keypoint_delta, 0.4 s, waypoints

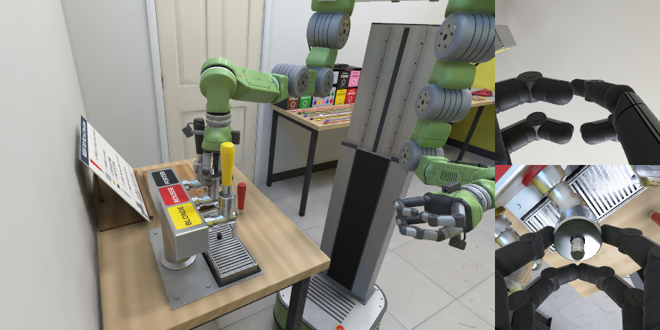R -60 363 642, 0 100 0, 15 0 99, 34, tips 19 -24 146, 18 25 146, -18 5 140, -18 -5 140. L 298 312 393, -91 16 -39, 32 -35 -88, 0, tips 0 0 147, 18 -11 108, -18 -11 108, -18 11 108. Base. Camera 605, 2 45 89, 100 -4 0

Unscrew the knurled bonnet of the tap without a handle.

R495500514536499525465499477t500504499i500493499m500497499r500502499 L500500500t501499500i500499501m500499500r500500501 B500500500
